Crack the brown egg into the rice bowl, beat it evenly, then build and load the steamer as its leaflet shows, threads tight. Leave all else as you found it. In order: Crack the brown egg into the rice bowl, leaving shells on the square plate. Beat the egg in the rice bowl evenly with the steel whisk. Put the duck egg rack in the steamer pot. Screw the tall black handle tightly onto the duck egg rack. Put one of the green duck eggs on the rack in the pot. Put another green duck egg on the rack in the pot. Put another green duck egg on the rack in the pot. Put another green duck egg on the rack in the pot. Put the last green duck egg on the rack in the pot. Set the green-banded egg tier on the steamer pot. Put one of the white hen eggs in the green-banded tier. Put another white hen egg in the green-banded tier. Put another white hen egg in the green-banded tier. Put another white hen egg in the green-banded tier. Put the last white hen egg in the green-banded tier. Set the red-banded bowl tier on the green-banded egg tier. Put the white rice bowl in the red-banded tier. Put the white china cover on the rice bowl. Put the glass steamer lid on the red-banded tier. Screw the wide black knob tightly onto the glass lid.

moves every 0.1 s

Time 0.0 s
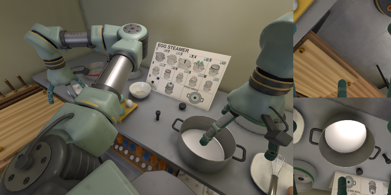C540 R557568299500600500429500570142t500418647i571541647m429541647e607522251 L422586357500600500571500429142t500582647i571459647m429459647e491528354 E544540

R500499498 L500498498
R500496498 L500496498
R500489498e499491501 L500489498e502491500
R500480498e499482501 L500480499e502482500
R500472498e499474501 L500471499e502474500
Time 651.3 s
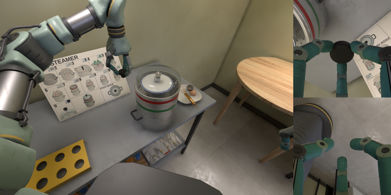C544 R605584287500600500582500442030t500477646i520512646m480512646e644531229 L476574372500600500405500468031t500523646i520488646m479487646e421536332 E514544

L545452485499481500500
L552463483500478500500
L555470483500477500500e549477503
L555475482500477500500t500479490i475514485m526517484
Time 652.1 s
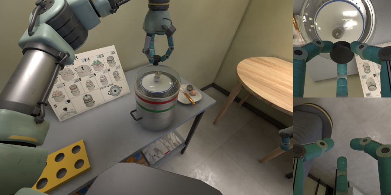C544 R605584287500600500582500442030t500477646i520512646m480512646e643531229 L512552361500600500435500424031t500522646i520488646m478487646e451519333 E514544

Lt500480491i476513486m526517484
Lt500483492i479512488m523515486
hold
L498499499
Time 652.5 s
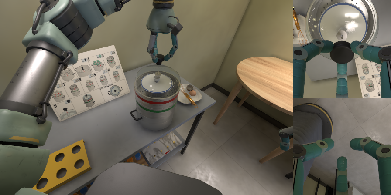C544 R605584287500600500582500442030t500477646i520512646m480512646e643530229 L514551360500600500436499423031t500523646i520488646m478488646e454518332 E514544

L499500498
L499509498
L499518497
L498523498
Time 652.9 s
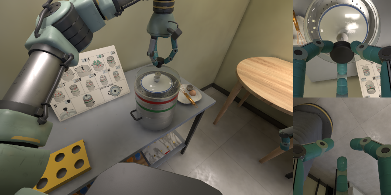C544 R605584287500600500582500442030t500477646i520512646m480512646e643531229 L514555360500600500436499423031t500523646i520488646m478488646e453520333 E514544

L497520499
L498515499
L498511498
hold
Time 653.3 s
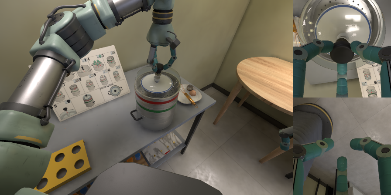C544 R605584287500600500582500442030t500477646i520512646m480512646e644530229 L514561360500600500436500423031t500523646i520488646m478488646e452525335 E514544

hold
hold
hold
hold
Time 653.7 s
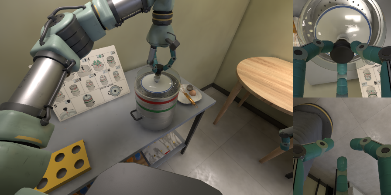C544 R605584287500600500582500442030t500477646i520512646m480512646e643531229 L514561360500600500436500423031t500523646i520488646m478488646e452526335 E514544

hold
L498499499
hold
hold
